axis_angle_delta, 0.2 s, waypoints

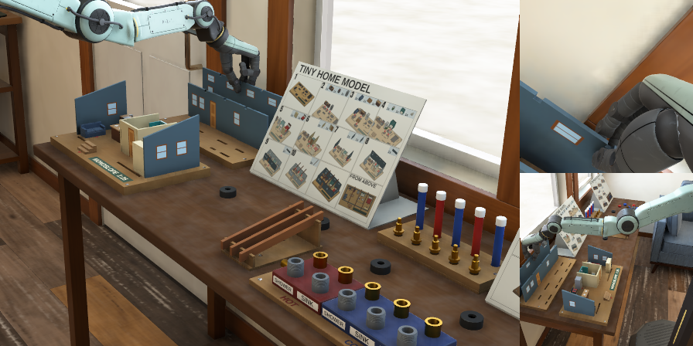R 353 809 129, 6 11 -99, 49 86 12, 1, tips 19 46 148, 32 66 150, 8 66 150, -13 48 73. Base. Camera 1340 -1194 721, -39 85 -36, 91 42 2

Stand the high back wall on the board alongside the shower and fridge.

position: 0.0 0.0 1.1; gripper: 0.0; thumb: 0.2 2.0 -0.8; index: -0.2 -1.0 -0.4; middle: -0.1 -0.9 -0.4; ring: 0.0 0.1 -0.2
